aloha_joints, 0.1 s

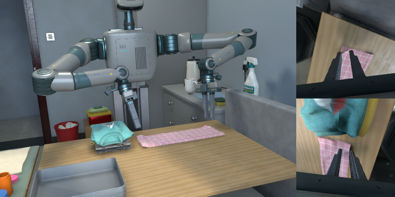R joints 74 32 -95 138 49 -85 17, 452 -53 60, 32 21 -92, -95 3 -32, 22. L joints 99 68 -121 140 62 -67 19, 435 320 61, 21 -5 -98, 84 52 15, 23. Torso joints 679. Base. Camera 1678 -249 478, -95 20 -23, 22 98 -5
[1.720, 1.193, -2.120, 2.438, 1.076, -1.163, 0.323, 0.18, 1.284, 0.563, -1.660, 2.413, 0.853, -1.475, 0.295, 0.17, 0.679, 0.000, 0.000, 0.000]

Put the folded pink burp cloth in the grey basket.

[1.823, 1.169, -2.079, 2.370, 1.321, -1.183, 0.137, 0.18, 1.379, 0.542, -1.579, 2.324, 1.111, -1.444, 0.272, 0.17, 0.678, 0.000, 0.000, 0.000]
